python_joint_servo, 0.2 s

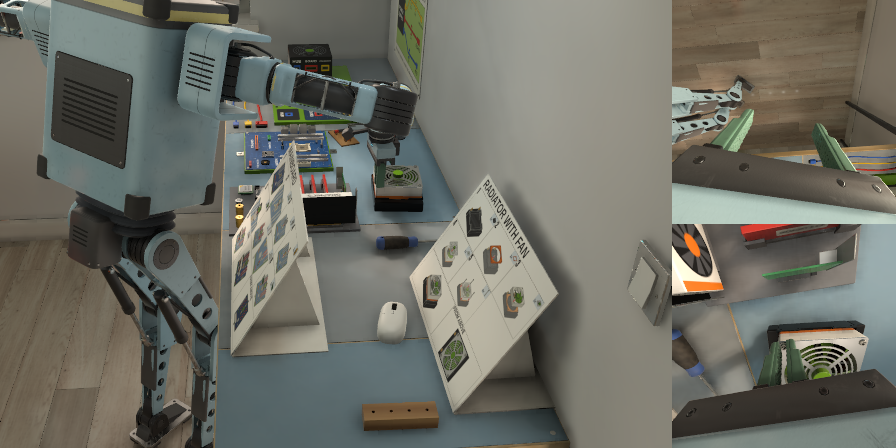R joints 88 70 -97 107 -104 69 84, 406 -391 76, 1 0 -100, 69 72 1, 9. L joints 119 104 -95 142 -87 97 -28, 240 419 263, 0 1 -100, 91 41 1, 82. Torso joints 483. Base. Camera -1086 -1296 1021, 70 49 -53, 58 -81 2
right.servo_j([1.530, 1.214, -1.688, 1.869, -1.816, 1.209, 1.470])
right.gripper.move(0.009)
left.servo_j([2.068, 1.813, -1.656, 2.477, -1.511, 1.702, -0.482])
left.gripper.move(0.082)
torso.move(0.483)
base.move(0.000, 0.000, 0.000)

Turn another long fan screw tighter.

right.servo_j([1.483, 1.207, -1.649, 1.851, -1.822, 1.210, 1.929])
right.gripper.move(0.000)
left.servo_j([2.069, 1.807, -1.655, 2.476, -1.510, 1.702, -0.478])
